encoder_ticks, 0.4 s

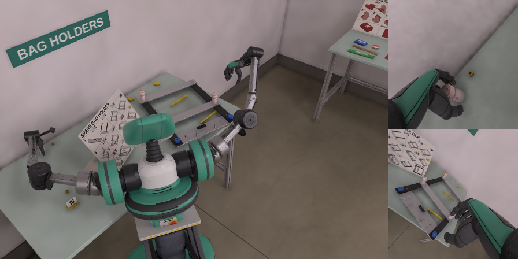R joints 129 66 -51 55 90 -116 -36, 475 -521 356, 0 1 -100, 83 56 1, 45, tips 15 17 124, 21 76 125, 4 76 125, -13 77 122, -28 79 109. L joints 120 71 -111 68 88 -48 14, 635 561 27, -1 1 -100, -97 -26 0, 54, tips 15 -12 124, 24 -81 125, 6 -81 125, -10 -40 66, -21 -39 59. Torso joints 131. Base. Camera -885 125 1361, 71 -22 -67, -31 -95 -2
3510,2801,1468,2674,3071,728,1634,45,15,17,124,21,76,125,4,76,125,-13,77,122,-28,79,109,3415,2859,782,2817,3051,1498,2205,54,15,-12,124,24,-81,125,6,-81,125,-10,-40,66,-21,-39,59,131,0,0,2048

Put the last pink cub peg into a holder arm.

3510,2801,1468,2674,3071,728,1635,45,15,17,124,21,76,125,4,76,125,-13,77,122,-28,79,109,3415,2858,782,2815,3052,1499,2205,35,15,-24,124,24,-71,125,6,-70,125,-10,-40,66,-21,-39,59,131,0,0,2048
